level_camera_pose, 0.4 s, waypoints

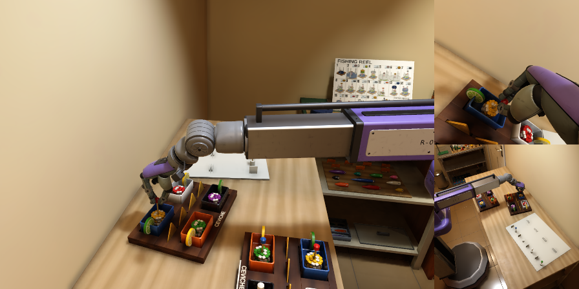R -156 502 659, -5 100 4, -94 -6 33, 5, tips 15 36 122, 23 54 121, 6 58 124, -8 29 64, -17 31 57. Base. Camera 599, 0 46 89, 100 -1 0
R461625415495600504406494533005t500500500i500500500m500500500r500500500l500500500 B500500500

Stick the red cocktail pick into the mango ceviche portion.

R461626415495600504406494533011t500496500i500504501m500505500
